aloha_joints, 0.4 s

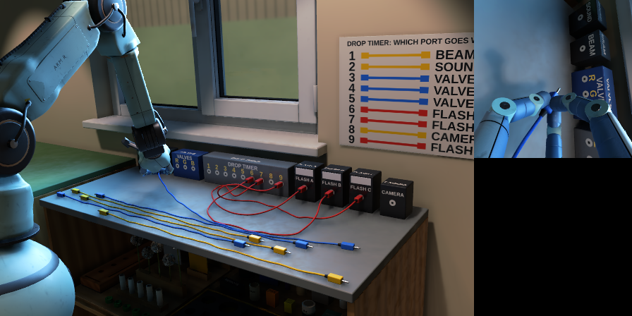R joints -11 39 113 -44 -37 75, 552 228 75, 57 56 -60, 82 -42 39, 4, tips 0 -12 146, 3 2 142, -11 8 147. Torso joints 236. Base. Camera -403 -844 484, 76 60 -27, 61 -79 -6
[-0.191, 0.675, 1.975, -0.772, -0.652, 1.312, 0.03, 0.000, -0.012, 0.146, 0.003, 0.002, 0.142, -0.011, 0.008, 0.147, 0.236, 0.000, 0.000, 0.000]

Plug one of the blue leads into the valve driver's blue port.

[-0.282, 0.696, 1.968, -0.215, -0.634, 1.079, 0.00, 0.000, 0.002, 0.139, 0.001, 0.000, 0.140, 0.004, -0.009, 0.134, 0.236, 0.000, 0.000, 0.000]
